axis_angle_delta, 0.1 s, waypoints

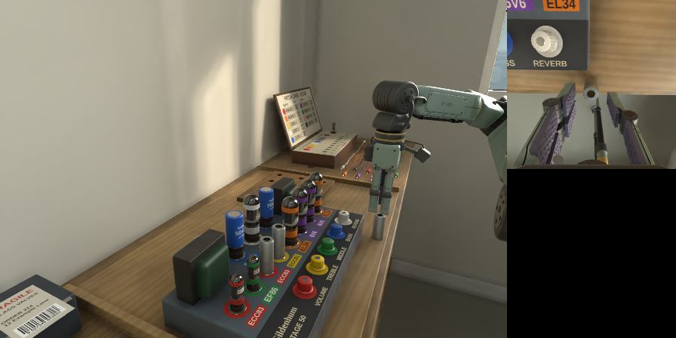R 488 -88 111, 0 0 -100, 1 -100 0, 42. Base. Camera 423 665 432, 45 -83 -32, -88 -48 -1

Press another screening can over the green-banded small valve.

position: 0.0 0.0 0.0; rotation: 0.45 0.40 -0.80 0.4
base: 0.0 0.1 0.0
